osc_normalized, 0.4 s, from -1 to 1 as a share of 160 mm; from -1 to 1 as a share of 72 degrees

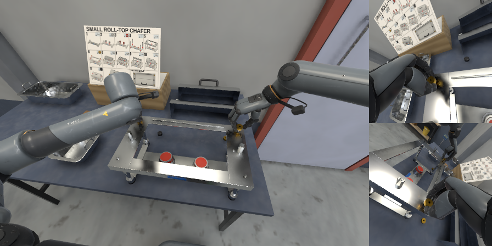R 535 -160 200, 1 1 -100, 4 100 1, 17, tips 17 31 123, 25 67 125, 6 63 124, -14 43 56. L 545 250 193, -2 0 -100, -89 -46 2, 17, tips 17 -31 123, 25 -65 124, 6 -65 124, -14 -43 56. Base. Camera 131 9 603, 70 8 -71, 12 -99 0

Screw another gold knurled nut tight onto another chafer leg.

[0.001, -0.002, -0.020, 0.000, 0.000, 0.000, 0.95, 0.000, 0.000, 0.000, 0.000, 0.000, 0.000, 0.000, 0.000, 0.000, 0.000, 0.000, 0.000, 0.000, 0.000, 0.000, 0.000, 0.000, 0.000, 0.95, 0.000, 0.000, 0.000, 0.000, 0.000, 0.000, 0.000, 0.000, 0.000, 0.000, 0.000, 0.000, 0.000, 0.000, 0.000]
